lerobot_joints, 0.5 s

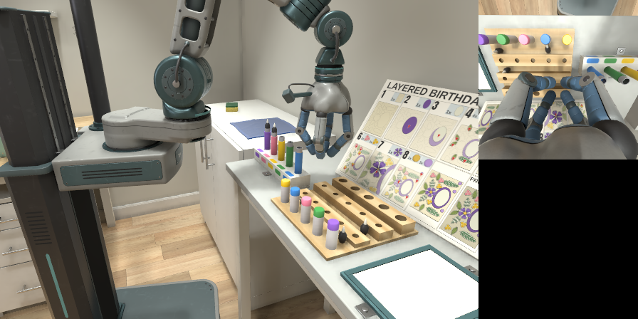R joints 25 -12 9 121 -1 50 -72, 520 -140 140, 0 1 -100, 52 86 1, 20, tips 0 -19 157, 19 0 157, 0 19 157, -20 0 157. Torso joints 593. Base. Camera 255 -813 406, 9 92 -38, 99 -11 -3
{"j1.pos": 25.0, "j2.pos": -11.8, "j3.pos": 8.8, "j4.pos": 121.2, "j5.pos": -0.6, "j6.pos": 50.0, "j7.pos": -71.7, "grip.pos": 12, "thumb_x.pos": 0.0, "thumb_y.pos": -19.4, "thumb_z.pos": 156.9, "index_x.pos": 19.3, "index_y.pos": 0.0, "index_z.pos": 157.3, "middle_x.pos": 0.0, "middle_y.pos": 19.3, "middle_z.pos": 157.5, "ring_x.pos": -19.6, "ring_y.pos": 0.0, "ring_z.pos": 157.0, "t1.pos": 592.9, "forward.pos": 0.0, "left.pos": 0.0, "turn_left.pos": 0.0}

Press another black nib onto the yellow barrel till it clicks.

{"j1.pos": 33.1, "j2.pos": -7.7, "j3.pos": 25.0, "j4.pos": 104.3, "j5.pos": -0.3, "j6.pos": 50.4, "j7.pos": -84.0, "grip.pos": 13, "thumb_x.pos": 0.0, "thumb_y.pos": -19.5, "thumb_z.pos": 156.9, "index_x.pos": 19.9, "index_y.pos": 0.0, "index_z.pos": 157.2, "middle_x.pos": 0.0, "middle_y.pos": 19.9, "middle_z.pos": 157.5, "ring_x.pos": -19.7, "ring_y.pos": 0.0, "ring_z.pos": 157.0, "t1.pos": 592.9, "forward.pos": 0.1, "left.pos": 0.0, "turn_left.pos": 0.0}
